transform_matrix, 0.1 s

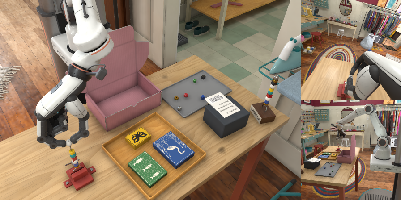R 660 -325 170, 35 -8 -93, -23 -97 0, 3, tips 25 48 154, 26 80 156, 9 63 93, -14 59 83, -31 58 75. Base. Camera 1176 -416 782, -59 42 -68, 58 81 0
matrix: 0.910 -0.226 0.347 0.660 -0.211 -0.974 -0.081 -0.325 0.356 0.000 -0.935 0.170; gripper: 0.003; thumb: 0.025 0.048 0.154; index: 0.026 0.080 0.156; middle: 0.009 0.063 0.093; ring: -0.014 0.059 0.083; little: -0.031 0.058 0.075
base: 0.000 0.000 0.000

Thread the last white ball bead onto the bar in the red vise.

matrix: 0.910 -0.226 0.347 0.660 -0.211 -0.974 -0.081 -0.325 0.356 0.001 -0.934 0.152; gripper: 0.000; thumb: 0.026 0.051 0.153; index: 0.026 0.076 0.155; ring: -0.015 0.060 0.083; little: -0.030 0.058 0.074
